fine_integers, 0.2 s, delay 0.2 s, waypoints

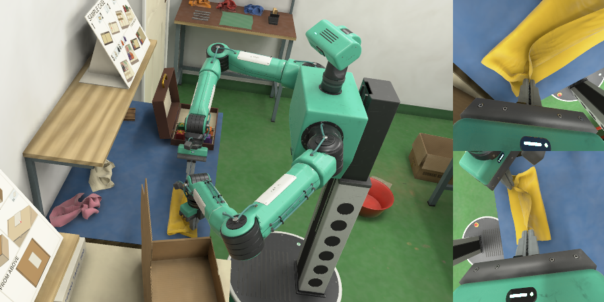R 502 77 885, 0 42 -91, 100 2 0, 2. L 458 245 799, 0 0 -100, -70 -72 0, 2. Base. Camera 417 1350 2007, -3 -79 -61, -99 -6 13
50159,7721,88460,-19661,-20005,-4351,173,45760,24453,79925,29073,-11835,71,172,0,0,0

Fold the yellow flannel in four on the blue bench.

50382,7338,88461,-19661,-20003,-4354,378,45916,24710,80527,28961,-12383,31,377,32,2,-4
